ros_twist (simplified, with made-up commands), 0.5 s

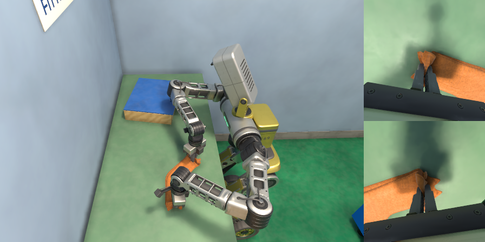R 282 82 816, 2 2 -100, -81 -58 -3, 5. L 402 318 816, 11 -2 -99, 2 -100 3, 5. Base. Camera 453 848 1794, -10 -73 -68, -99 13 1

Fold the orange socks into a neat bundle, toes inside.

right_twist: {linear: {x: 0.035, y: 0.041, z: 0.083}, angular: {x: 0.11, y: -0.09, z: 0.24}}
right_gripper: {position: 0.001}
left_twist: {linear: {x: 0.000, y: -0.002, z: 0.004}, angular: {x: 0.00, y: 0.00, z: 0.00}}
left_gripper: {position: 0.000}
cmd_vel: {linear: {x: 0.000, y: 0.000}, angular: {z: 0.000}}
